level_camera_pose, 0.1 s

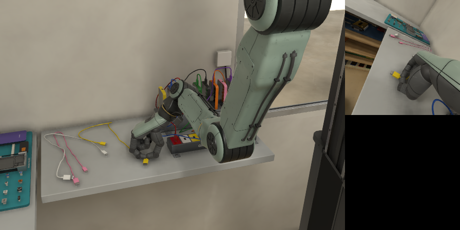R -95 763 1116, -1 99 -12, -100 0 6, 0, tips 23 48 129, 25 62 131, 8 54 76, -14 51 68. Camera 1612, 0 47 88, 100 1 0
R476691529499599488400500506000t500500500i500500500m500500500r500500500

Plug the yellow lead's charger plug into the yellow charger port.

R476687529499599488400500506000t504529479i507473477m500500499r500501499
